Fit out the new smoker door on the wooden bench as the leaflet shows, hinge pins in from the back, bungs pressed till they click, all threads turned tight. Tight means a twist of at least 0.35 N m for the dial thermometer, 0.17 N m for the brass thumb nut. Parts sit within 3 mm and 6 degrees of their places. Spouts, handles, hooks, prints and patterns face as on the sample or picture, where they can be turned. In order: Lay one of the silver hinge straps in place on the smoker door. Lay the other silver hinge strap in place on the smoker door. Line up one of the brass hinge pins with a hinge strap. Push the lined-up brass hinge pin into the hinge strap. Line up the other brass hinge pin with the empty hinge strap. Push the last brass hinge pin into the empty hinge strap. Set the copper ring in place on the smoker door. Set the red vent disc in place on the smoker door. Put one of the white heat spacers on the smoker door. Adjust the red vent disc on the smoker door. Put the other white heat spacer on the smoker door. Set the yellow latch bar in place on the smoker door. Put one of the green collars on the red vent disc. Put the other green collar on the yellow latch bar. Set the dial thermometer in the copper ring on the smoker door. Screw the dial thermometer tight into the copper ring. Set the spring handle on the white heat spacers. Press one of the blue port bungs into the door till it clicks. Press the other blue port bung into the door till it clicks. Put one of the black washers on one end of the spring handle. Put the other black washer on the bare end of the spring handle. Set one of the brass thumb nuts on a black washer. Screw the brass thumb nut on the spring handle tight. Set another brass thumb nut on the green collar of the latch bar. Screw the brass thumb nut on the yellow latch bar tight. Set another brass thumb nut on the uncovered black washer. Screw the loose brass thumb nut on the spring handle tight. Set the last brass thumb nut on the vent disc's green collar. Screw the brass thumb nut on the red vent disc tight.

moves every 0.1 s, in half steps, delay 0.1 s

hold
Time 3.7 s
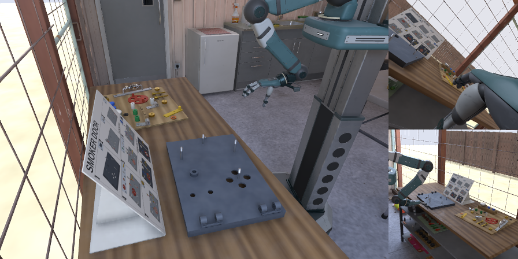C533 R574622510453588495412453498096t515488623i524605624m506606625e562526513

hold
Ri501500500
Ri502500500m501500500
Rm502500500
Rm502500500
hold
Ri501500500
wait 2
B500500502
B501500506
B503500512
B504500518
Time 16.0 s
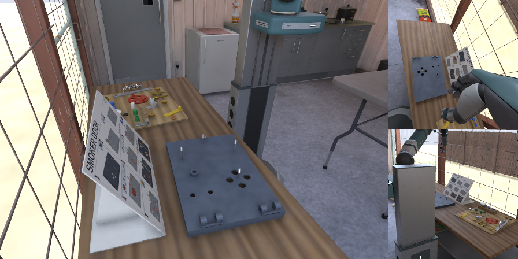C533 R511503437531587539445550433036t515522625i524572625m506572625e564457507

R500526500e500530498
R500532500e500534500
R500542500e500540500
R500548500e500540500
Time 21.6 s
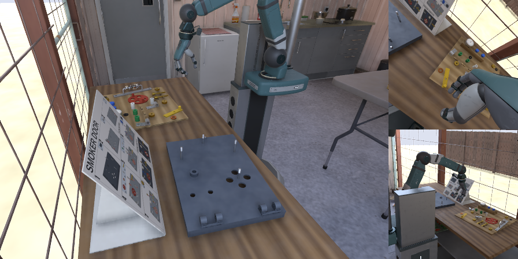C533 R498592530549587511416550480036t515522625i524572625m506572625e578504553

R548526595500520500500
R551526587500520500500
R549524575500518498500
R535518553500512498500
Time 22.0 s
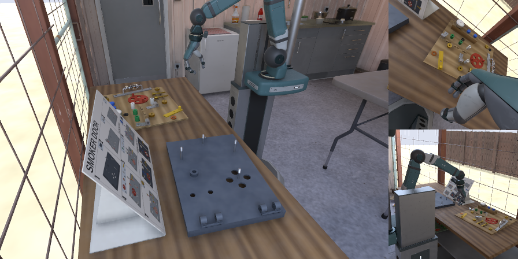C533 R507597546550587504414550492036t515522625i524572625m506572625e585501557

R521512532500508500500
R510506516
hold
hold
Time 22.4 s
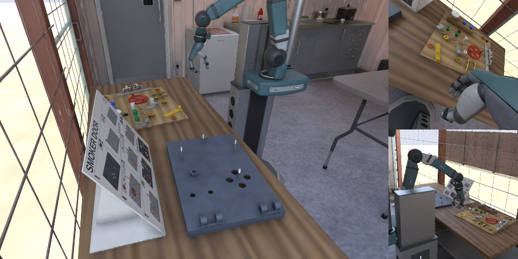C533 R512599552550587502413550497036t515522625i524572625m506572625e590500559

hold
R484498498500500502500
R464496491500498504500
R436494483500496506500
R414492477500494510500
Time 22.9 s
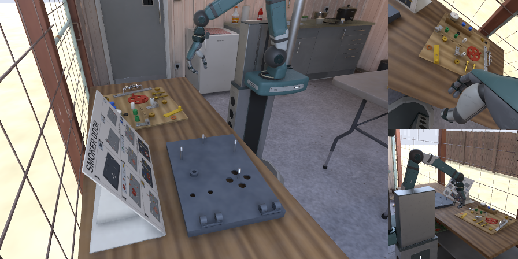C533 R508598552549587502413549496036t515522625i524572625m506572625e587501559

R404494472500494512500
R404496470500496514500
R405498468498496514500
R407498464498494514500
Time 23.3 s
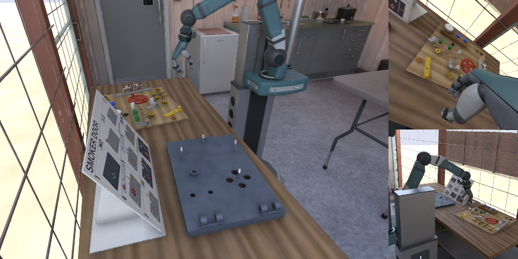C533 R487597546542591504409542492036t515522625i524572625m506572625e574505557

R407500460498494514500
R409504458498494514500
R417506461498494514500
R429506465498496512500
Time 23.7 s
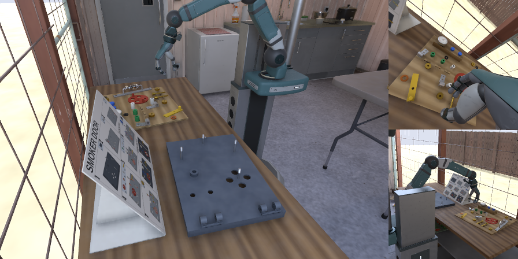C533 R466597538533594504406533488036t515522625i524572625m506572625e560512554

R448504473498498510500
R470502481
R488500492500498504500
hold
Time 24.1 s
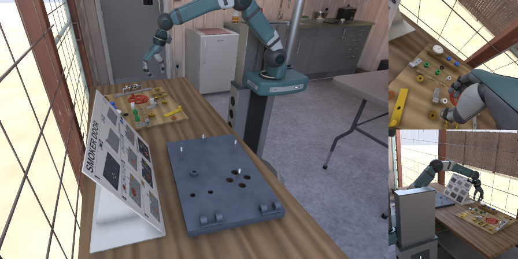C533 R454598532527596504405527486036t515522625i524572625m506572625e552518551

R500500500
hold
R500502498
R500514496500500504500
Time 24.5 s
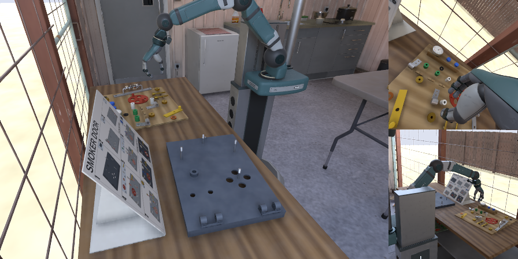C533 R454599532526596504405526485036t515522625i524572625m506572625e552518551

R502530492498500508500
R504556484498498516500
R504578478496496522500
R504588478496496524500
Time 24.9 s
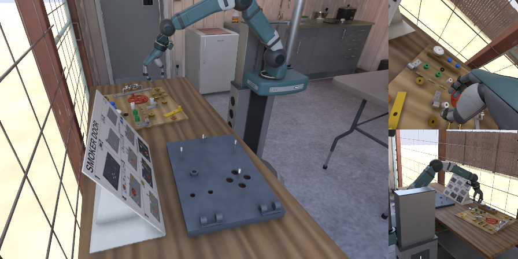C533 R454608529517598503403517483036t515522625i524572625m506572625e553518550

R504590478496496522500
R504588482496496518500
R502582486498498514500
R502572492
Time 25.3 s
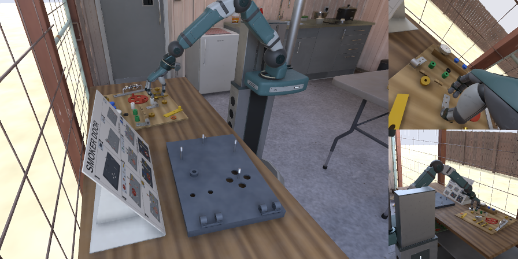C533 R454628525502600500402502480036t515522625i524572625m506572625e549522548

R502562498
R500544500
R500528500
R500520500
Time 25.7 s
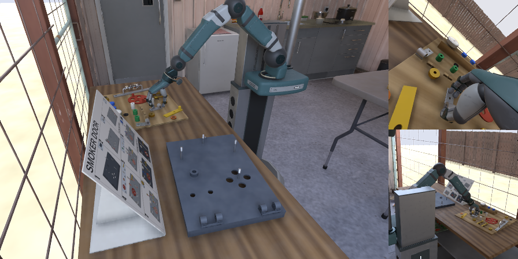C533 R454639525501600500402501480037t516520625i524572625m506572625e544527547

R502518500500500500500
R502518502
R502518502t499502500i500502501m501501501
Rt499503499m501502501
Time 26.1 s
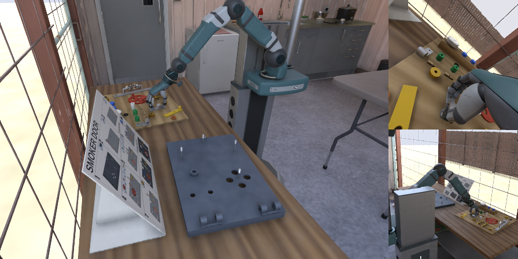C533 R454640524499600499402498480036t516520625i524571625m506571625e544527547

hold
R502516502
R502504502i501503501m500503501
R502488502
R500464502t499503500m500502501
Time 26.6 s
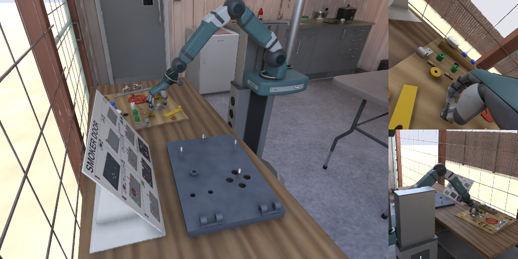C533 R454640524499600499402499480037t515521624i524572626m507573625e544527547

R500444502t500501500m500499500
R502454502t500499501i499499500
R500472500
R498486500
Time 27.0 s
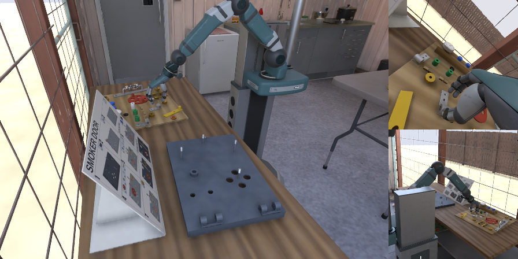C533 R455630525500600500402500480036t515522624i524573626m507573626e548522548

hold
hold
hold
Rt500499500i500501500m500499499
Rt500492501i499510502m499490495
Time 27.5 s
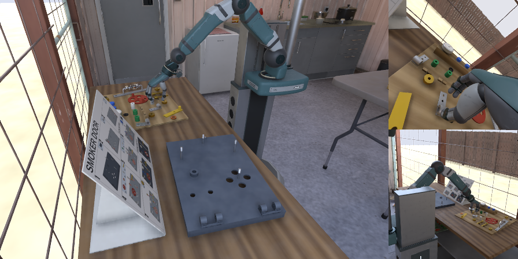C533 R454629525500600500402500480036t515521625i523573626m507573625e549522548

Rt500480501i496522501m498475477
Rt501472499i494527498m499475462
Rt501475497i494522496m500485462
Ri498512497m501495473
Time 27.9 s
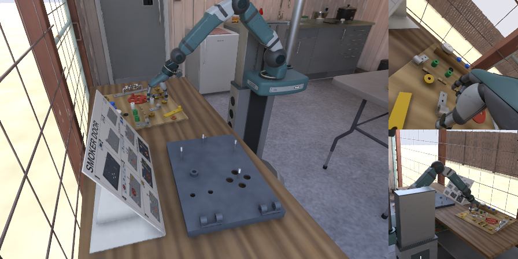C533 R454629525500600500402500480058t515499626i519597626m505546594e549522548

Rt500493498i497505498m501498490
Rm501499494
Rm500500497
hold
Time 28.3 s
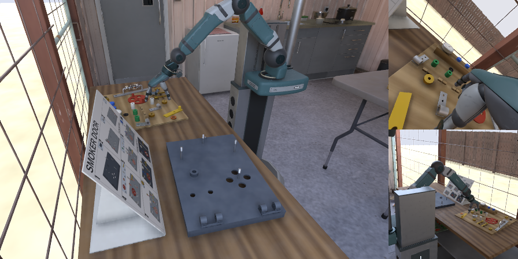C533 R454629525500600500402500480072t515488623i515606623m506544575e549522548

hold
R492492514t500517501i500481502
R482486526504500502500
R475488532510492504500t500515501i500485501
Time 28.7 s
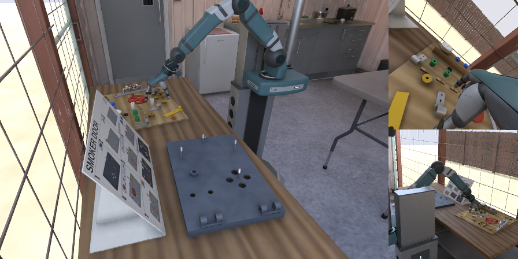C533 R452628528500600501402500480052t515501624i515591625m506544574e549522549

R475492532518480506500t500513500i500488500
R477496530522476508500t500514500i500488500
R480498526522474508500t500513500i500488500
R484500522520476506500t500504500i500496500
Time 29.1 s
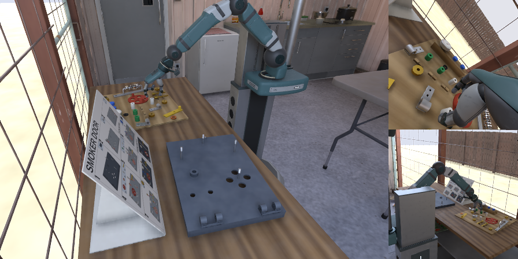C533 R447627534493599516407499464029t515516624i515576625m506544574e547523551

R486502520518480506500t501516497i502485497m500500498
R490500516514486506500t500502500i500497500m500499500
R494500510508492502500t500502500m500500501
R498500504504496500500t500508499i500491499m500500499
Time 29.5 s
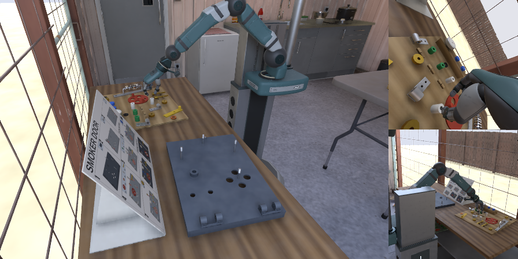C533 R444627538487596524412500453019t515523624i516570625m506543574e546524552

R500500502t500499500i500501500m500500501
hold
Ri499507501m500500501
R502500498t500499500i500501500
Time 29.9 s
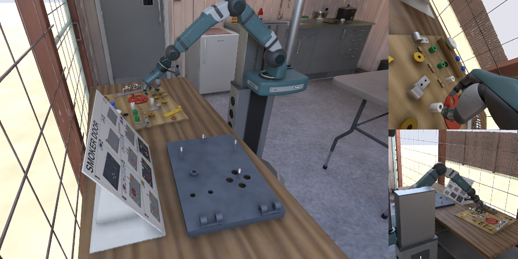C533 R444627538487596525412501453019t515523624i516571625m506543575e546524552

R512498490t500506499i500493499m500500499
R524496480498498500500t500500501i500499500
R537494467498496500500t501509499i501492499m500500499
R545492459498494500500t500498501i500502501m500500501
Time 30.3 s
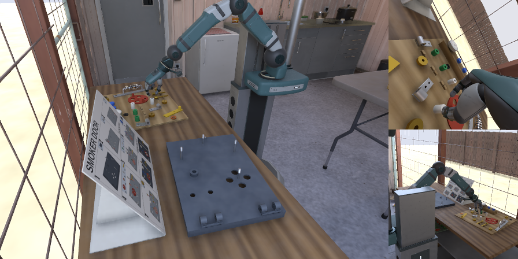C533 R449626534487596524413500451014t515526624i516567625m506543574e549521550

R537494467498496498500t500499500
R522496478498498498500
R510498488500498498500t500498500
hold
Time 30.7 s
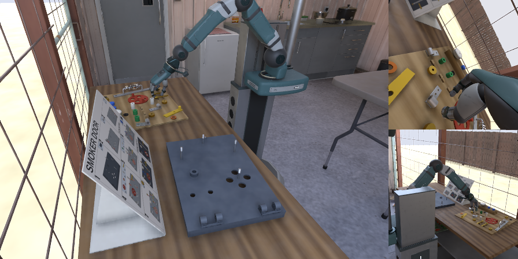C533 R455625529487597522414500449016t515525624i516569626m506543575e552519549

hold
hold
R502518498
R504536494500498502500
R504550492
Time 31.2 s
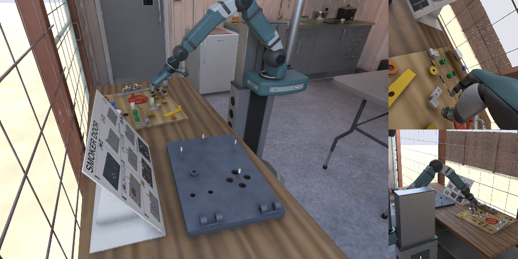C533 R455626529487597523414501449017t515524624i516569626m506543575e552519549

R504556494500498500500
R502544496
R500528498
hold
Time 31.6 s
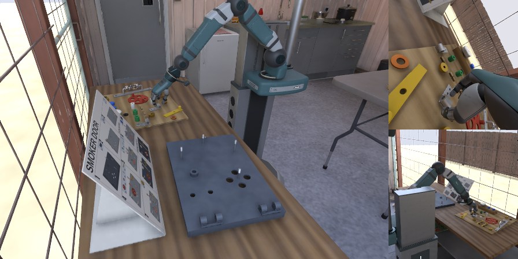C533 R456638527486596523415500448017t515524624i516569626m506543575e547524547

R502502500
Rt500505500i500494499
R500500500
Ri500495500
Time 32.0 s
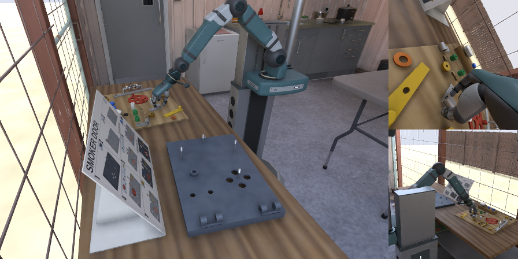C533 R456639527486596523415500448016t515525624i516568626m506543575e547524547

Rt500504500i500501500
hold
Rt500503500
Rt499503500i499501500
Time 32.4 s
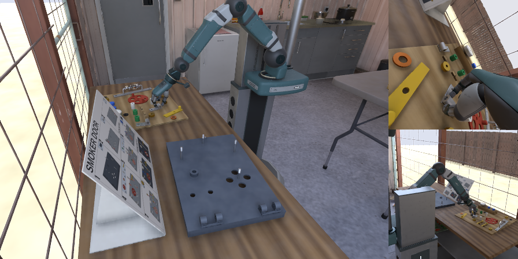C533 R456639527486596523415500448009t515531624i516566625m506543575e546524547

Rt499504500i499501500
Rt500504500
Rt501500500
Rt501506498i501492498m500500498
